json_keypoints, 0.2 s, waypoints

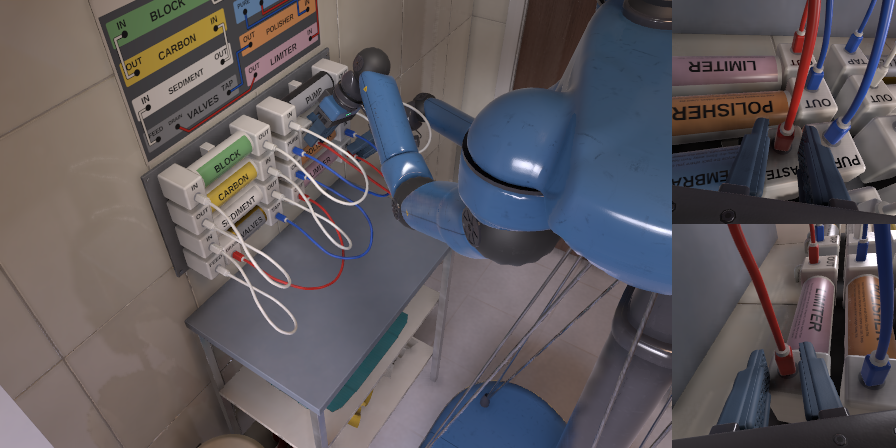R 647 -252 909, 41 87 -27, 0 30 95, 28. L 644 -99 1052, 51 26 -82, 0 95 31, 28. Base. Camera -64 728 1831, 45 -56 -70, -81 -59 -5
{"right": {"points": [597.9, -356.1, 941.7, 647.4, -259.0, 886.1, 647.1, -244.5, 931.6]}, "left": {"points": [582.4, -131.0, 1150.5, 644.0, -76.7, 1059.8, 644.0, -122.0, 1045.1]}, "base": [0.0, 0.0, 0.000]}

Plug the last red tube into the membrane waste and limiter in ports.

{"right": {"points": [597.2, -357.9, 942.5, 646.7, -261.2, 885.8, 646.5, -246.1, 933.2]}, "left": {"points": [581.0, -131.4, 1152.4, 642.8, -77.2, 1061.8, 642.7, -122.5, 1047.1]}}
